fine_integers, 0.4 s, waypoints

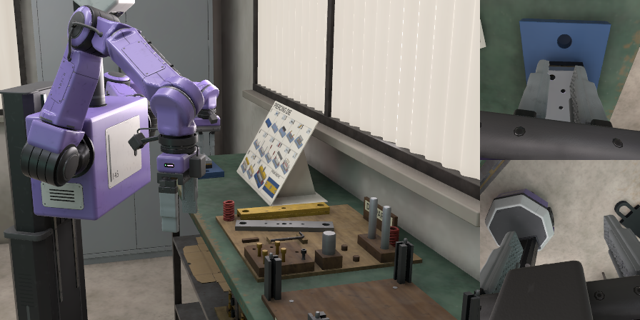R 416 -384 1022, 0 0 -100, 0 -100 0, 94. L 123 698 877, -1 1 -100, -92 -40 0, 26. Base. Camera 794 -1401 1404, -24 94 -25, 97 25 0
41648,-38407,102188,31410,-3,5,9400,12337,69819,87660,-26237,17218,174,2577,0,0,0

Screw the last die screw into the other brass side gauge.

41655,-38396,102185,31419,-1,6,9400,23110,55778,87479,-26022,17530,11,2577,-2,0,2
